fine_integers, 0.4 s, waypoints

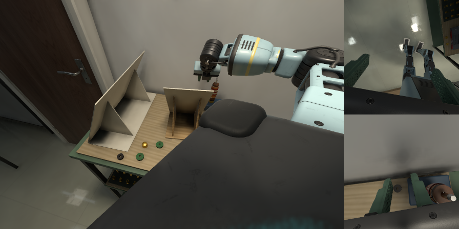R 438 -625 171, 30 -44 -85, -82 -57 0, 33. L 260 240 388, 0 0 -100, 0 -100 0, 110. Base. Head -46 46. Camera 113 -58 558, 49 -50 -71, -72 -70 0
43840,-62522,17082,24723,-13020,7178,3319,25997,23958,38837,-31409,10,-10,11000,0,0,0,-8000,7950

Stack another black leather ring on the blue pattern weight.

45971,-60709,8656,20682,-17595,6039,3318,26001,23982,38842,-31414,9,-6,11000,-4,4,0,-8000,7950
